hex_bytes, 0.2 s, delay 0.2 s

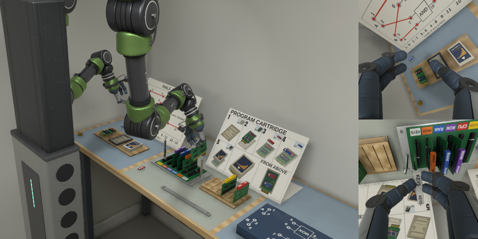R 111 771 1487, 12 97 20, -70 -6 71, 5, tips 0 -11 144, 12 11 146, -12 11 146. L -244 680 1774, 36 75 56, 13 56 -82, 37, tips 0 28 146, 12 -26 147, -12 -26 147. Base. Camera 1754, 2 41 91, 100 -5 0

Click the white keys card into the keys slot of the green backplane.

7F27EC875800800800FFF8008008008008008008008008008048027FF800800800B5C800800800800800800800800800800800800
